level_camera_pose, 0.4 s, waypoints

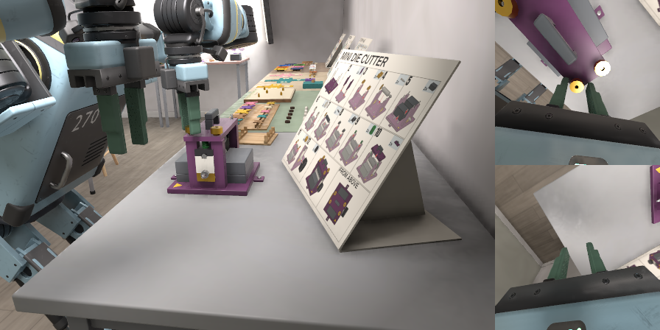R -159 123 472, 0 100 0, 36 0 93, 34. L -120 169 739, 0 100 0, 48 0 -88, 34. Base. Camera 311, -1 33 94, 100 4 0
R460531368500600500536500593034 L470542435500600500548500412034 B500500500

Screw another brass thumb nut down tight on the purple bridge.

L470542435500600500599500488034
